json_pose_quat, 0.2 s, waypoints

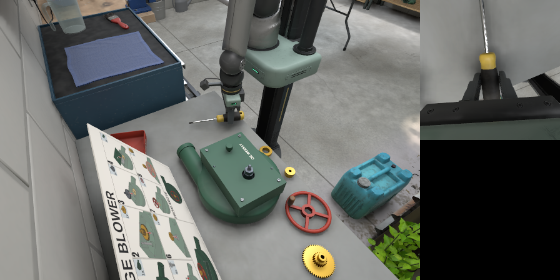R 326 220 32, 0 0 -100, -39 -92 0, 33. Camera 704 757 629, -32 -59 -74, -87 50 -2
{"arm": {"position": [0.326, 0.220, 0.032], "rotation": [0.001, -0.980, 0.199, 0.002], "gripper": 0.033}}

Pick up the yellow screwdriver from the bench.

{"arm": {"position": [0.326, 0.221, 0.019], "rotation": [0.001, -0.978, 0.207, 0.002], "gripper": 0.000}}
